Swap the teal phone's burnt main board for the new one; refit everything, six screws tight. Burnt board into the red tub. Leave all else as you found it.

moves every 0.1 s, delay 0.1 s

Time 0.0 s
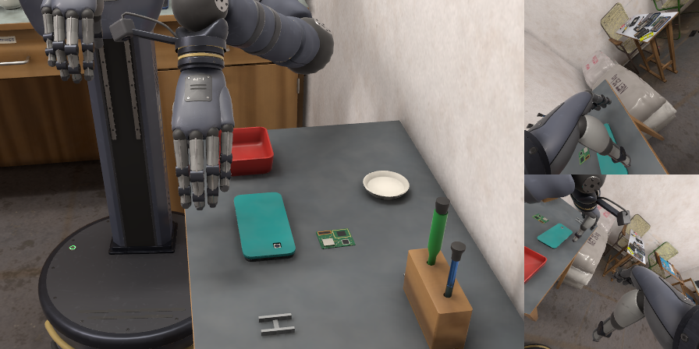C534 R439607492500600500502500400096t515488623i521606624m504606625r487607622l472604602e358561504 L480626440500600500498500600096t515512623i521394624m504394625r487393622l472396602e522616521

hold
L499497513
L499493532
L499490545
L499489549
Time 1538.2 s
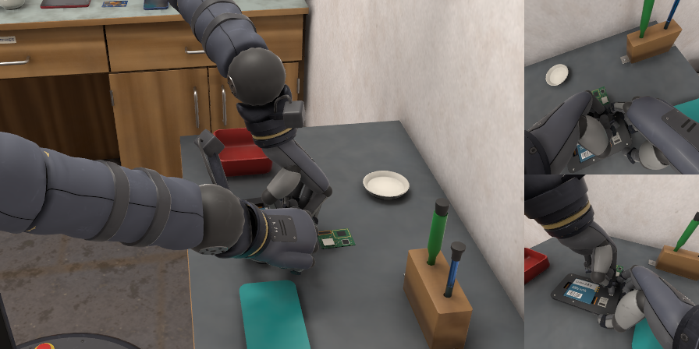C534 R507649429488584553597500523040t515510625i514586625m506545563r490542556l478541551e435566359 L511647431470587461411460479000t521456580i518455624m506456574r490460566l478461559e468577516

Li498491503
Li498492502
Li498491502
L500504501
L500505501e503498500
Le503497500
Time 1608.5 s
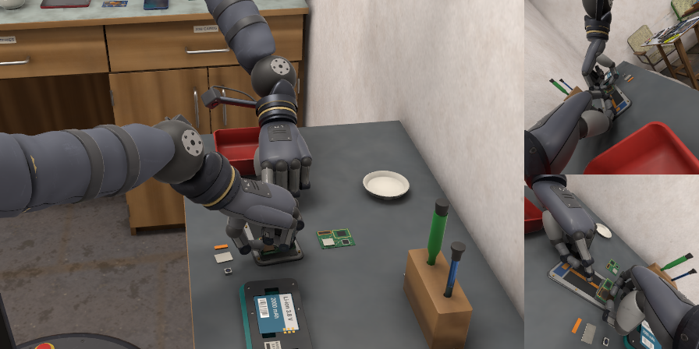C534 R505650428508600502596491525004t518533608i518557609m507545563r490543556l478541551e429574364 L507656457503593462493538592000t532422594i528392621m505459564r490462559l478463555e470575550

R501498500t502512492i502488493 L500502504i499519504
Rt501511493i502489493 L500496503
R500499500i502490494 L500488502i499514503
R500497500t500510494 L500480506i499510502
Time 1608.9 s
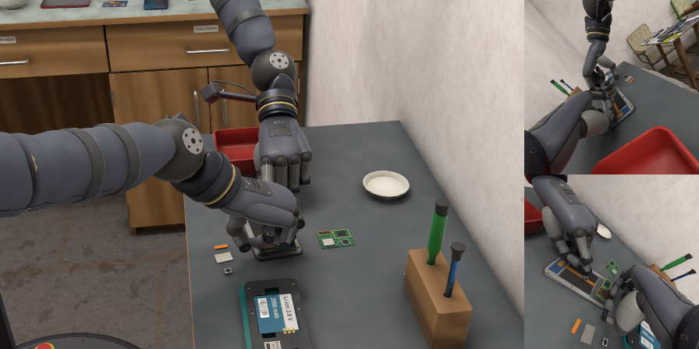C534 R506649428508600502596492525004t520533607i518557609m507545563r490543556l478541551e429573363 L507653458503593465493535593000t532422594i528407625m505459564r490462559l478463555e473571552

R500493500i502491494 L500472512i500500501
R500491500t500509495 L499470522i501488498
R499490500i502491495 L499471534i501484497
R499490501 L499473541i501485496
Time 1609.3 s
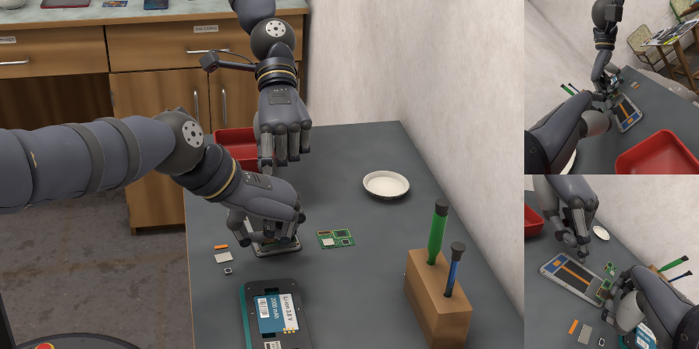C534 R505646428508600502596492525004t520533607i518558609m507545563r490543556l478541551e429572362 L507640467503594466493534594000t532422594i528400624m505459564r490462559l478463555e476560565

R500489504 L498474543i501491497
R500490507 L498475543
R499491510t499509495 L499477545
R499493512 L499482547i500499500
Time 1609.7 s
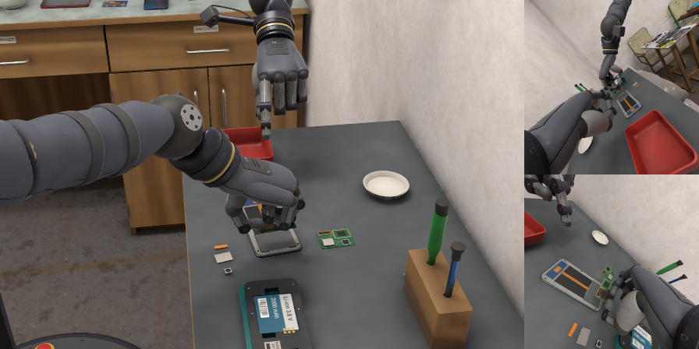C534 R505641430508600502596492525004t520533607i519558609m507545563r490543556l478541551e430572362 L507630486503594466493534594000t532422594i529391621m505459564r490462559l478463555e471550581

R499493514 L500488550
R498493519 L499493551
R496494524500501500500e507508512 L500496552
R494496531e508512518 L500498552
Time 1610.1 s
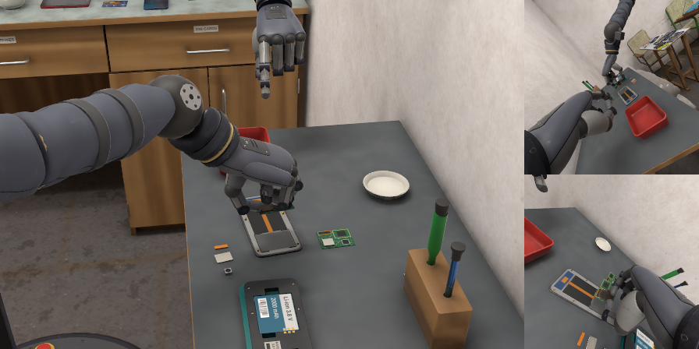C534 R505639438508600502597492524004t519533607i519558609m507545563r490543556l478541551e432574366 L507626508503594466493534594000t532422594i529390621m505459564r490462559l478463555e461545593

R493498537500502500500e507517524 L500498553
R492499541500503500500e507520530 L500497552
R491500542500503500500e506520533 L499497552
R490500542500502500500e505519534 L500497552
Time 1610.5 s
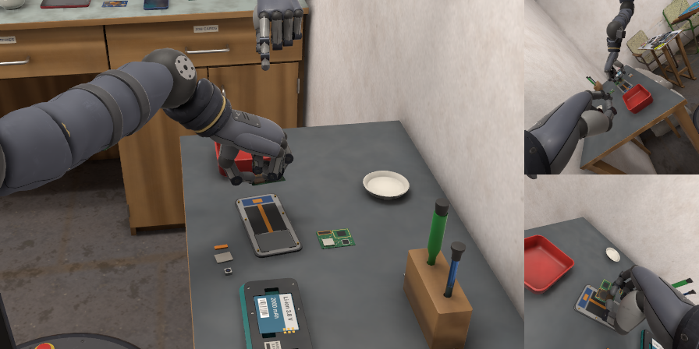C534 R502638453508600502597491521004t519533607i519558609m507545563r490543556l478541551e435580374 L508625527503594466493535594000t532422594i529390621m505459564r490462559l478463555e454542599

R491500543500502500500e505517536 L500497552
R491500542500503500500e505515538 L500497540
R491500542500503500500e504514539 L499499520
R491501542500502500500e503512539
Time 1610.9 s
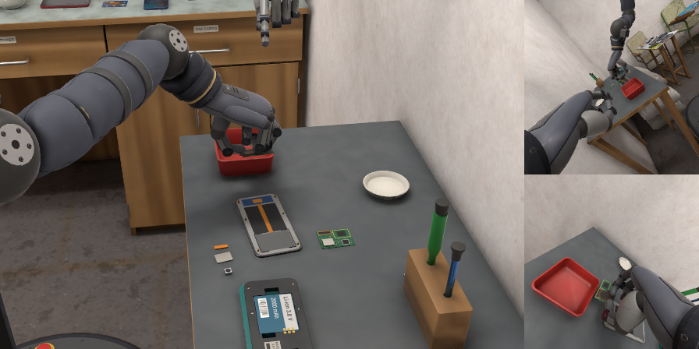C534 R498638471508600502598492518004t519533607i519558609m507545563r490543556l478541551e437587389 L508623547503594466493535594000t532422594i529390621m505459564r490462559l478463555e449539603

R491500542500503499500e503510540
R493499532
R496499516
R499500503
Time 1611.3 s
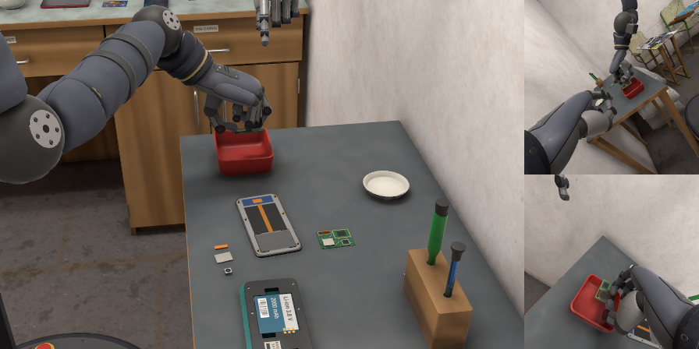C534 R495638487509600501599491514004t519533607i519558609m507545563r490543556l478541551e439592406 L507623547503594466493534594000t532422594i529390621m505459564r490462559l478463555e448539603

hold
hold
hold
hold
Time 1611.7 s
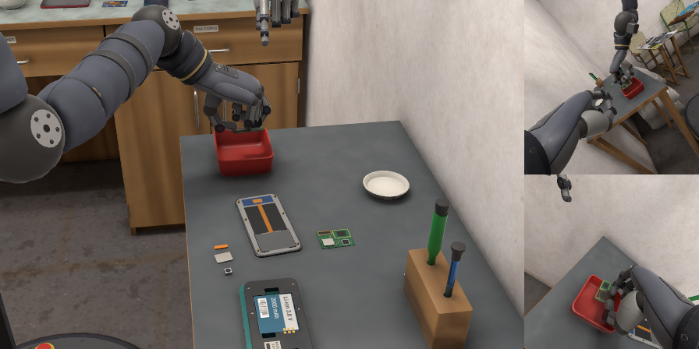C534 R495638487509600501599491515004t519533607i519558609m507545563r490543556l478541551e439592406 L507623547503594466493534594000t532422594i529390621m505459564r490462559l478463555e448539603

hold
hold
hold
R500507502
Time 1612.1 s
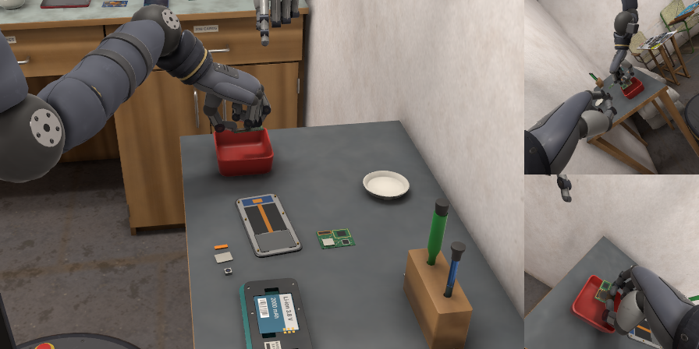C534 R495638487509600501599491515004t519533607i519558609m507545563r490543556l478541551e438592406 L508623547503594466493534594000t532422594i529390621m505459564r490462559l478463555e448539603

R501514504
R500516504
R500514503
R500512501
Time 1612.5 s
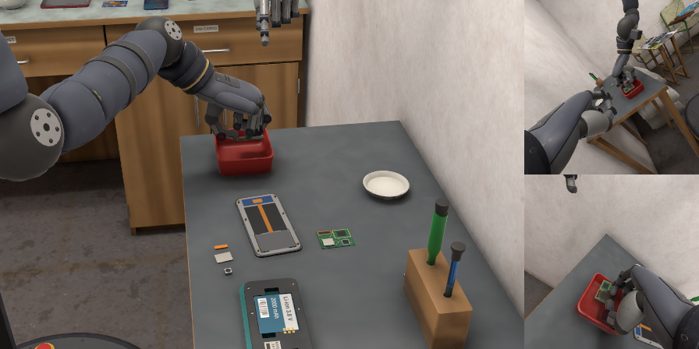C534 R496643488509600501599491515004t519533607i519558609m507545563r490543556l478541551e438593408 L508623547503594466493534594000t532422594i529390621m505459564r490462559l478463555e448539603

R500510500
R500509500
R500509500
R500506500
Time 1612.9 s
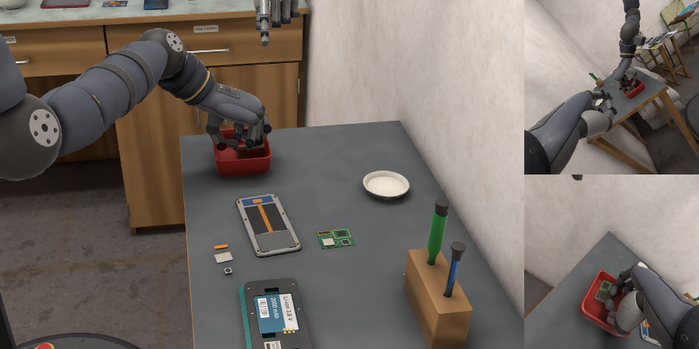C534 R496648488509600501599491515004t519533607i519558609m507545563r490543556l478541551e437593409 L508623547503594466493534594000t532422594i529390621m505459564r490462559l478463555e448539603

hold
hold
R501503499
R502504500
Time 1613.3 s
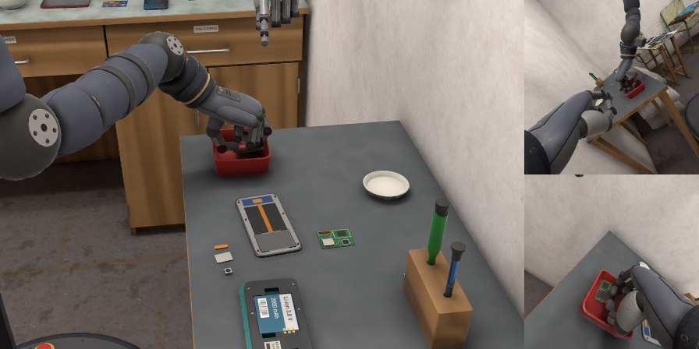C534 R496649489509600501598491515003t518533607i519558609m507545563r490543556l478541551e437593409 L507623547503594466493534594000t532422594i529390621m505459564r490462559l478463555e448539603

hold
R501504499
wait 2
Rt500506496i501493496
Rt500502499i500498499 L501500500
Rt500499500i500501500
